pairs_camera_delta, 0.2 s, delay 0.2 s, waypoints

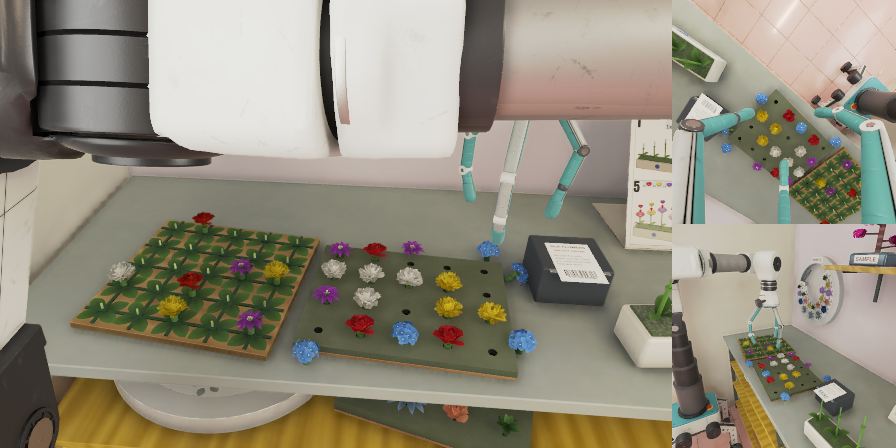R 215 -15 667, -1 86 52, -100 4 -8, 104, tips 0 -57 200, 51 29 200, -51 29 200. Base. Camera 604, 1 -86 -52

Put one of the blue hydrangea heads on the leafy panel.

position x=-40 y=+12 z=+19 rotation rx=+0.1 ry=-0.7 rz=-0.4 grip=-35 thumb thumb_x=+0 thumb_y=+19 thumb_z=+0 index index_x=-16 index_y=-10 index_z=+0 middle middle_x=+16 middle_y=-10 middle_z=+0 | base forward=+0 left=+0 turn_left=+0.0
